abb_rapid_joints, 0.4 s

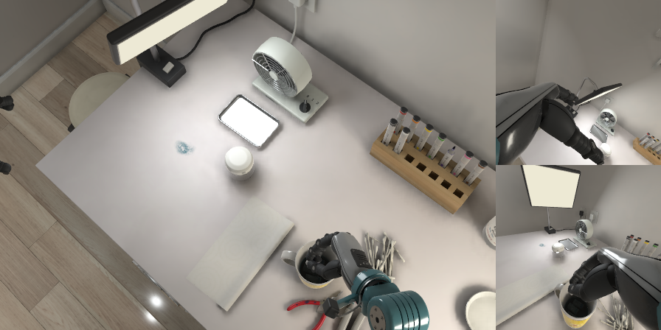R joints -25 47 40 124 80 -61 23, 389 -381 889, 10 56 -82, 98 -18 0, 0, tips 16 39 124, 21 51 124, 4 56 126. L joints 68 32 -24 114 62 -77 85, 556 87 1156, 8 -88 -48, -99 -13 6, 96, tips 15 12 123, 21 -106 124, 4 -106 125. Torso joints 249. Camera 175 -319 1864, 39 5 -92, -5 -100 -7
T_ROB_R: MoveAbsJ [-24.6,47.0,40.3,124.4,80.1,-61.2,22.6], vmax, fine, tool0;
T_ROB_R: g_MoveTo 0.0;
T_ROB_R: Set_thumb [16.3,38.8,123.7];
T_ROB_R: Set_index [21.0,50.7,124.0];
T_ROB_R: Set_middle [4.1,56.1,126.2];
T_ROB_L: MoveAbsJ [67.8,31.9,-24.3,113.9,61.6,-77.4,84.8], vmax, fine, tool0;
T_ROB_L: g_MoveTo 96.0;
T_ROB_L: Set_thumb [15.1,11.9,123.1];
T_ROB_L: Set_index [21.2,-105.6,124.3];
T_ROB_L: Set_middle [4.1,-106.1,125.3];
Set_torso [249.2];

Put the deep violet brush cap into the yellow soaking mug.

T_ROB_R: MoveAbsJ [-24.6,45.5,37.6,122.5,79.1,-59.1,19.6], vmax, fine, tool0;
T_ROB_R: Set_thumb [15.2,45.2,121.7];
T_ROB_R: Set_index [20.8,50.1,123.3];
T_ROB_R: Set_middle [4.6,47.9,122.4];
